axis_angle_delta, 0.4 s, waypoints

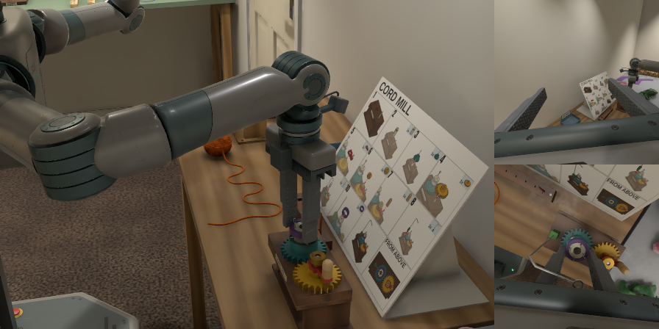R 574 -554 140, 2 1 -100, 32 -95 0, 46. L 499 158 469, 68 -73 -7, -72 -68 12, 128. Base. Camera 320 -1430 727, 17 87 -46, 98 -20 -2

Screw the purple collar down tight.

right position: 0.1 -0.2 0.1; rotation: 0.00 0.01 1.00 22.9; gripper: 6.1
left position: 0.0 0.0 0.0
base: 0.0 0.0 0.0
